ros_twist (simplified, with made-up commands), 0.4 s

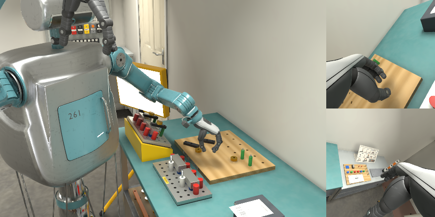R 452 -280 661, 0 0 -100, 100 0 0, 96, tips 15 -12 123, 21 106 124, 4 106 125. L 399 388 118, -1 0 -100, -82 -57 0, 24, tips 15 -27 124, 24 -66 125, 6 -66 125. Base. Camera 896 -704 767, -51 78 -37, 84 54 -2

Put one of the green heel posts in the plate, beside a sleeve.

right_twist: {linear: {x: 0.000, y: 0.000, z: 0.000}, angular: {x: 0.00, y: 0.00, z: 0.00}}
right_gripper: {position: 0.096}
right_thumb: {thumb_x: 0.000, thumb_y: 0.000, thumb_z: 0.000}
right_index: {index_x: 0.000, index_y: 0.000, index_z: 0.000}
right_middle: {middle_x: 0.000, middle_y: 0.000, middle_z: 0.000}
left_twist: {linear: {x: 0.102, y: 0.181, z: 0.011}, angular: {x: 0.00, y: 0.01, z: -0.71}}
left_gripper: {position: 0.024}
left_thumb: {thumb_x: -0.004, thumb_y: 0.016, thumb_z: 0.005}
left_index: {index_x: 0.001, index_y: -0.010, index_z: 0.004}
left_middle: {middle_x: 0.000, middle_y: -0.010, middle_z: 0.001}
cmd_vel: {linear: {x: 0.000, y: 0.000}, angular: {z: 0.000}}
